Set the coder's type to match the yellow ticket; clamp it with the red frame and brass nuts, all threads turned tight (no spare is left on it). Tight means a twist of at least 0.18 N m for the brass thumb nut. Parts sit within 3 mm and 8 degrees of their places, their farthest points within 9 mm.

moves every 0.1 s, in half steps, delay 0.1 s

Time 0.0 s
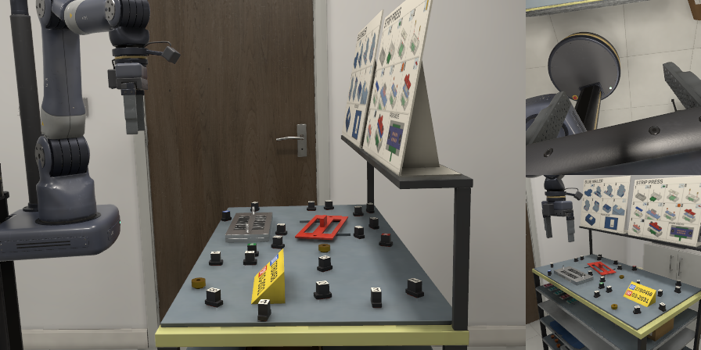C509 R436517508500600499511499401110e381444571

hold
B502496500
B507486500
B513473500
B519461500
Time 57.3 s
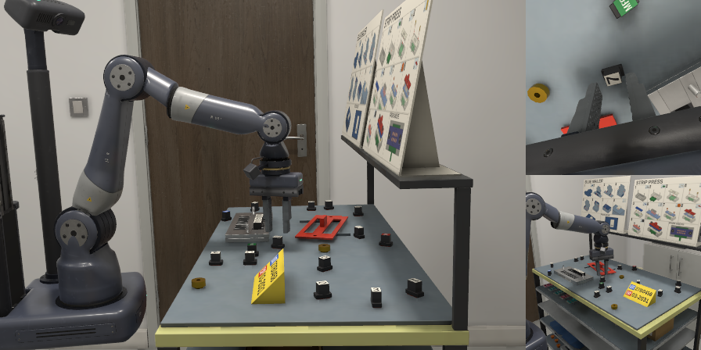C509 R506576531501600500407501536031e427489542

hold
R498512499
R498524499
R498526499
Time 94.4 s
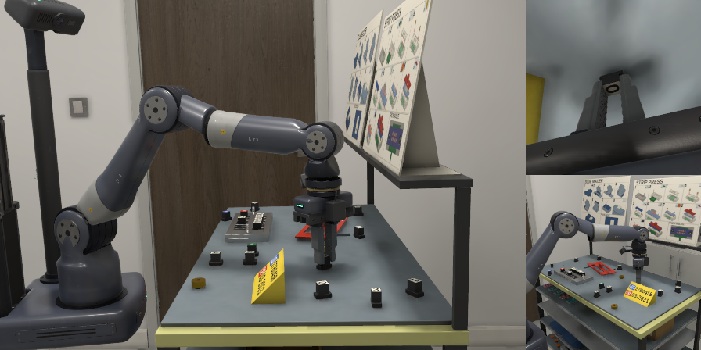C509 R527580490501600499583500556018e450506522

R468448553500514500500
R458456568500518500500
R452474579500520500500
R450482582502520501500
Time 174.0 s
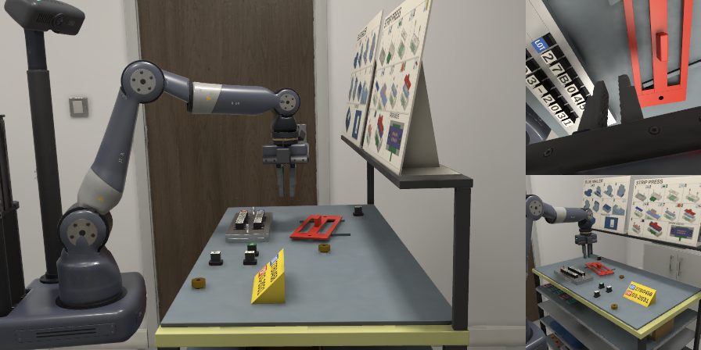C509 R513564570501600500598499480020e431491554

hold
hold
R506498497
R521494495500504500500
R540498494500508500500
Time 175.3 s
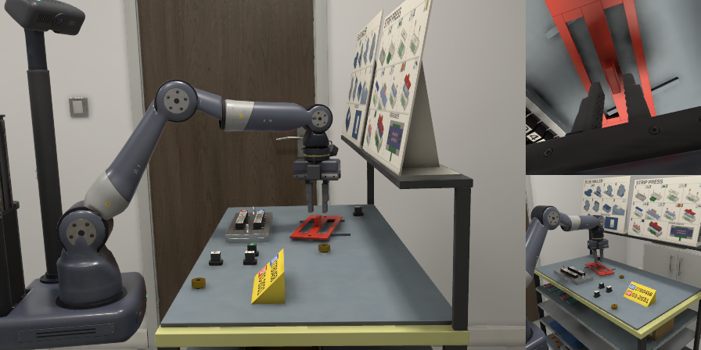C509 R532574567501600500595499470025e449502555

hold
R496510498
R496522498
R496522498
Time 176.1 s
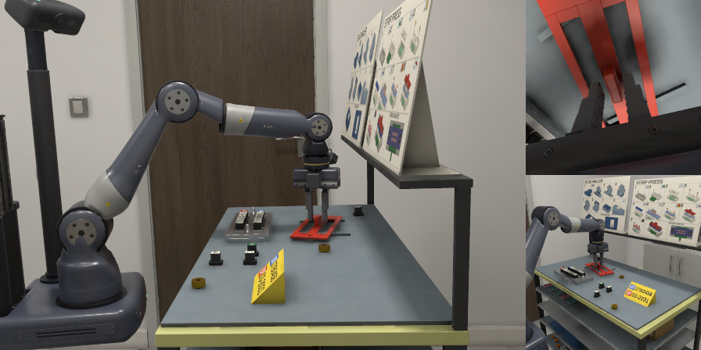C509 R532579567501600500595499470025e450503555

hold
R498498499500502500482
hold
hold
hold
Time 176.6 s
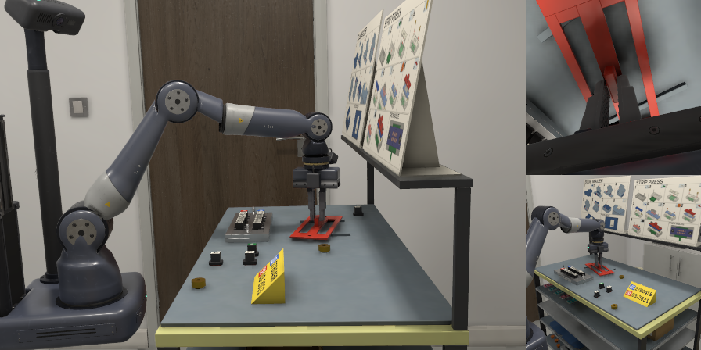C509 R532579567501600500595499469011e450503555

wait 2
R491490500500498500496
R479472500500496500500
R460456503501494498500
R439446507501490498500
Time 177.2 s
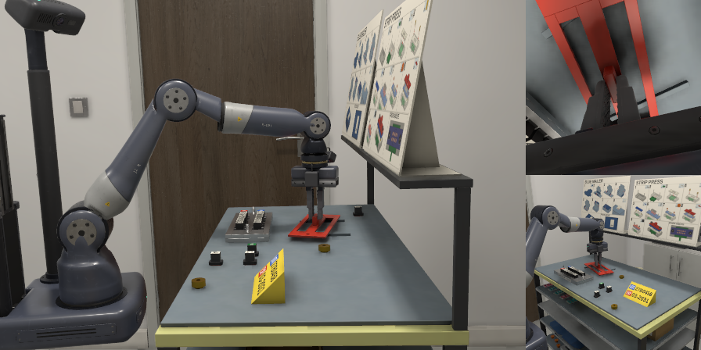C509 R530577567501600500596499471011e448501555

R422450510500486500500
R413464509499486502500
R406476510500486500500
R403482511500484500500
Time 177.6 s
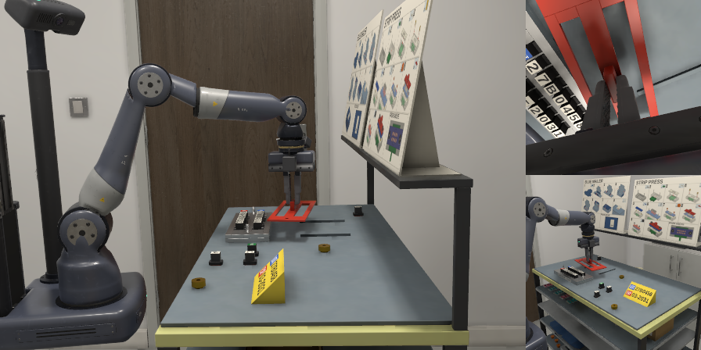C509 R514568569501600500598499480011e433492554

R406488510502484501500
R416498508501486503500
R434508507500488500500
R459516505
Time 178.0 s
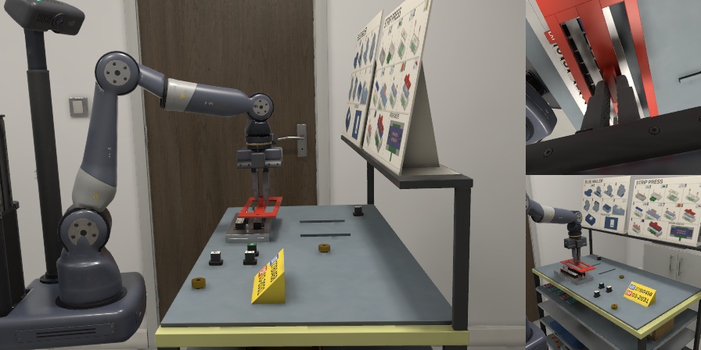C509 R495566572501600500600499491011e415485552

R481516501500498500500
R494508499
hold
hold
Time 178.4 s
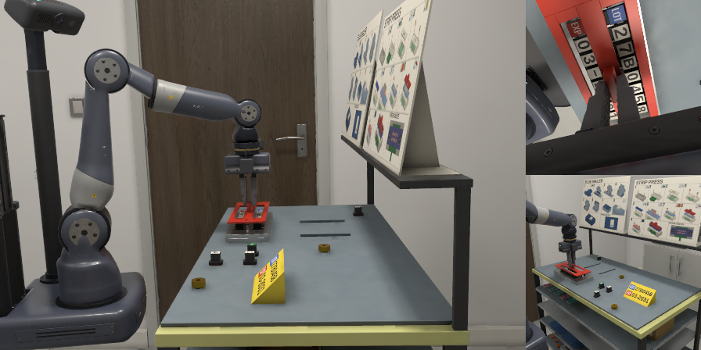C509 R489569572501600500600499494011e411484551

hold
hold
R501498498
hold
hold
R500498500
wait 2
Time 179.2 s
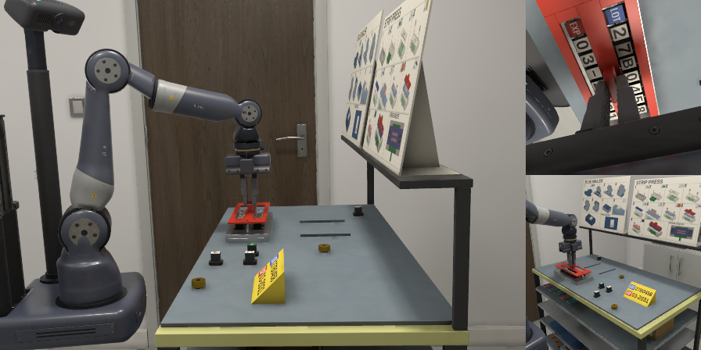C509 R490570572501600500600499494011e412484551

hold
R498500499
R498504499
R498506499
R498508499
R498508499
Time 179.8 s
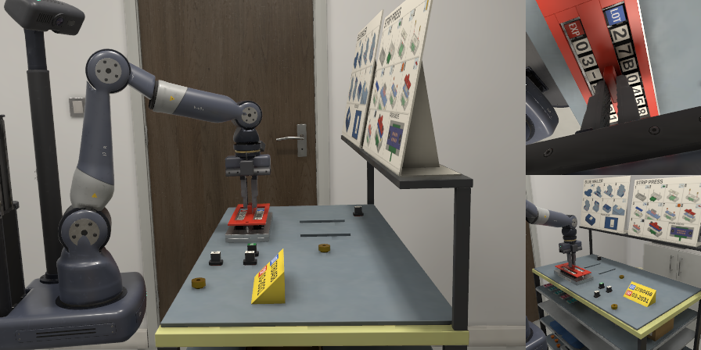C509 R490571572501600500600499494011e412485551

R498508499
R501508498
R501508498
R498508499
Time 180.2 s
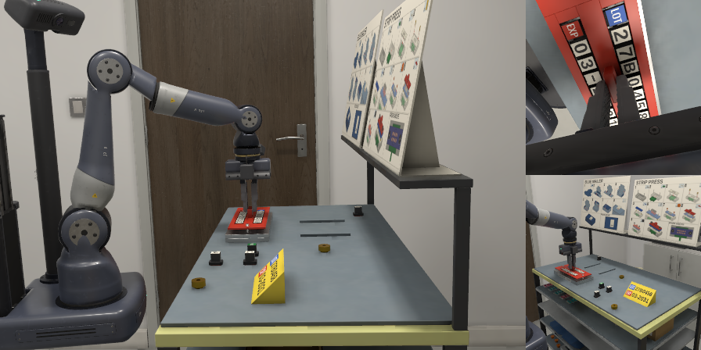C509 R490573572501600500600499494011e413485552

R498510499
R498508499
hold
hold
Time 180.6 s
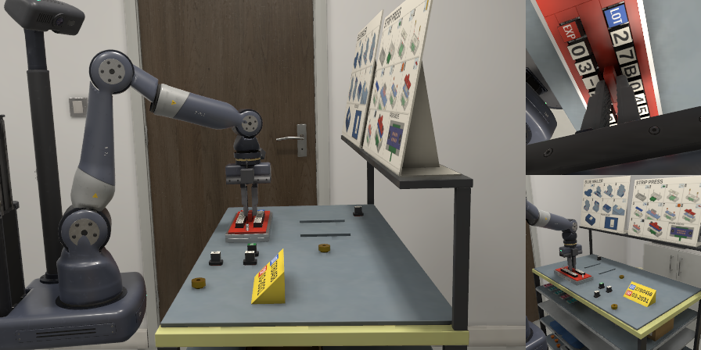C509 R490576572501600500600499494011e414485552

R500500500500500500529
hold
hold
hold
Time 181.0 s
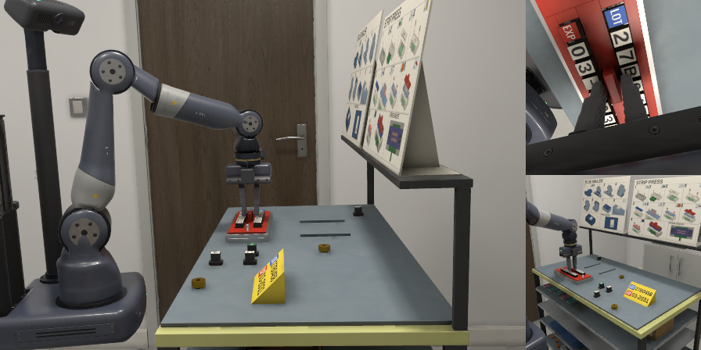C509 R490576573501600500600499494025e414485552

hold
hold
R499498497
R498484492
R494468481
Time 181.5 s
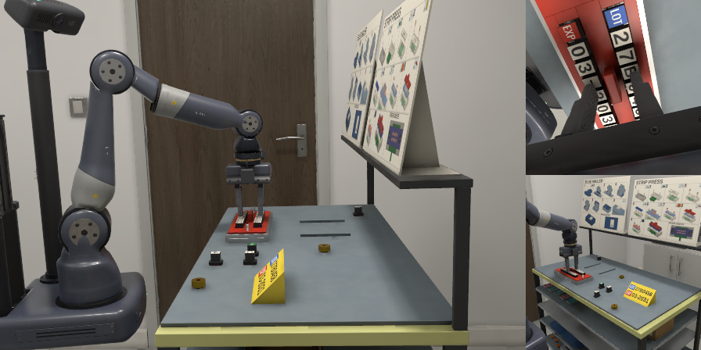C509 R490576573501600500600499494040e414485552

R488464455500502500500
R484468425500504500500
R479474406500506500500
R477482401500506500500
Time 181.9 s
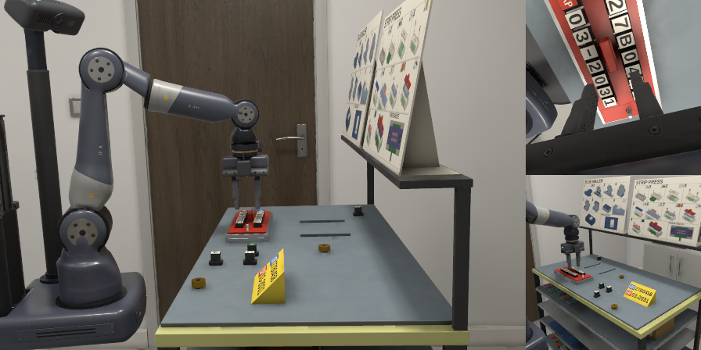C509 R488569563501600500600499492040e408484549

R478488399499506502500
R479490397499506502500
R477494396500504500500
R476498398500504500500
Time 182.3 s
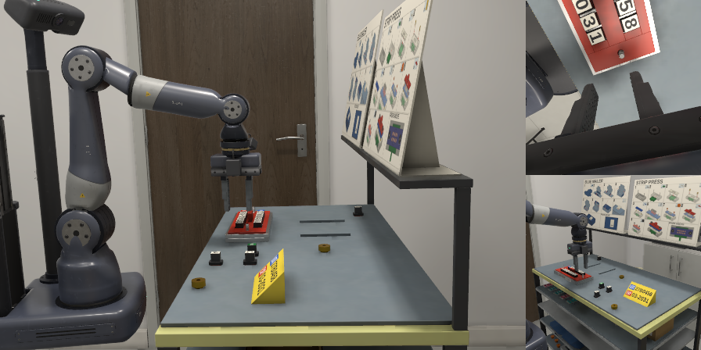C509 R483566541501600500599500488040e402483546

R477502396497506501500
R479504397497506501500
R478508394498506499500
R477512396500506500500
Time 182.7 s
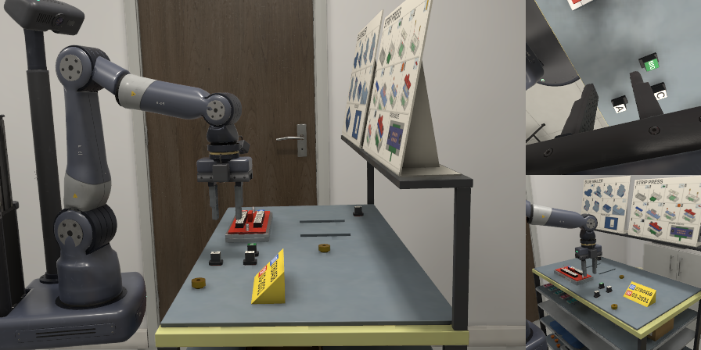C509 R478566519501600500599499484040e401483544

R477516396499506502500
R479518397497506501500
R480522400497506501500
R479526402498506499500
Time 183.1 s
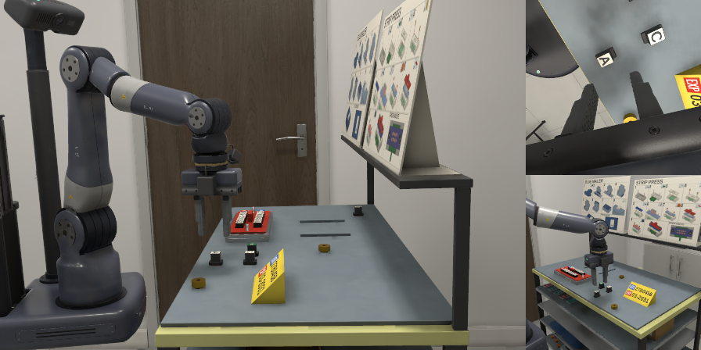C509 R473569497501600500598500479040e405484539

R479528409
R482532417499504502500
R489534441499504502500
R494532469
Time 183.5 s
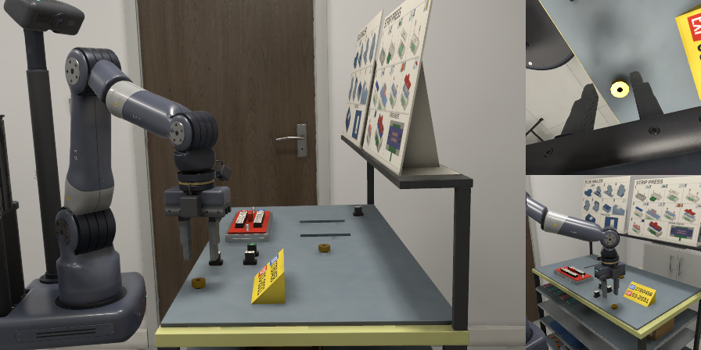C509 R468575477500600500597500476040e411486530

R497518489
R499506497
hold
hold
hold
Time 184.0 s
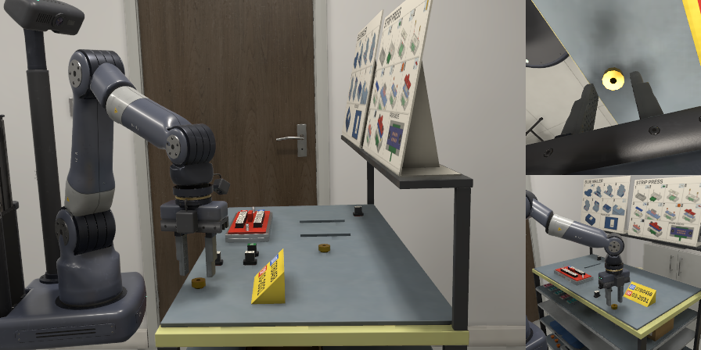C509 R468580473500600500597500475040e413487527

hold
R499500502
R501500503
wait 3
R497500501500508500500
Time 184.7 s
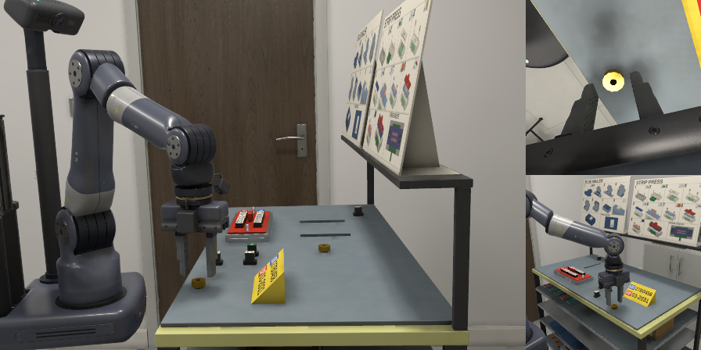C509 R468580473500600500597500475040e413487527

R497498501500518500500
R500498500498520499500
R500500500498518499500
R500512500500512500500
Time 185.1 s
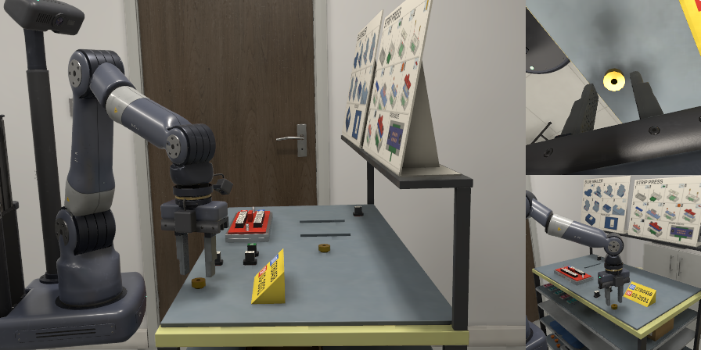C509 R468580473500600499594499465040e413487527

R498522499
R500524500
R500516500
R499508502
